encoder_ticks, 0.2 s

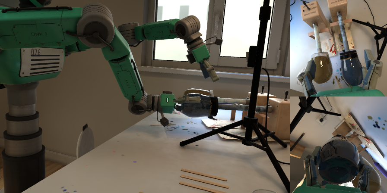R joints 103 -12 34 81 13 74 -70, 692 20 870, 100 9 0, -8 82 -57, 88. L joints 102 2 81 48 81 73 54, 748 61 970, 50 4 -86, 9 -100 0, 116. Torso joints 221. Camera 602 -861 1052, -11 98 -18, 99 12 5
3220,1914,2439,2971,2193,2894,1250,88,3209,2070,2966,2597,2967,2874,2666,116,221

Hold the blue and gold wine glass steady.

3218,1913,2438,2967,2192,2890,1250,80,3209,2069,2966,2594,2967,2873,2665,116,221
